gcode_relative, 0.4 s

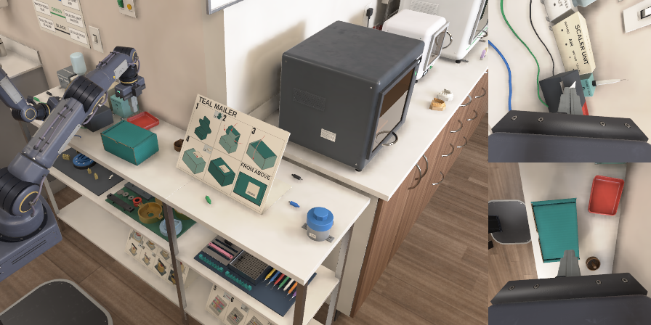R 630 -37 1057, 4 7 -100, 100 6 4, 0. L 562 312 958, 91 10 -39, 40 -37 84, 0. Base. Camera -254 -1287 1937, 62 49 -62, 62 -79 -1

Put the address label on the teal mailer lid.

T1 G91 G1 X-0.2 Y0.3 Z0.2
T2 G91 G1 X1.5 Y-21.2 Z35.6 A-1.4 B0.3 C0.3 S0.0
